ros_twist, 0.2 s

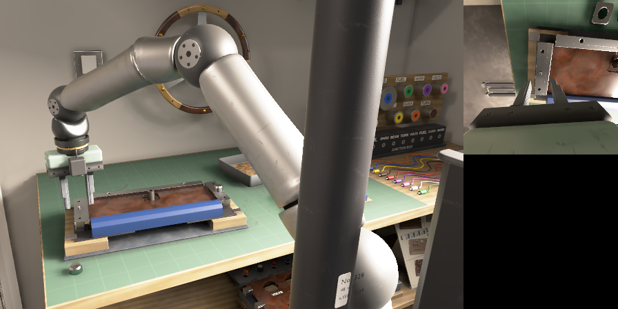R 582 302 939, 1 1 -100, 9 -100 -1, 39. Base. Camera -287 352 1333, 84 -43 -32, -44 -90 2

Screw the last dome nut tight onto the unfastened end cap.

twist: {linear: {x: -0.196, y: 0.038, z: 0.018}, angular: {x: -0.02, y: 0.00, z: 1.67}}
gripper: {position: 0.039}
cmd_vel: {linear: {x: 0.000, y: 0.000}, angular: {z: 0.00}}
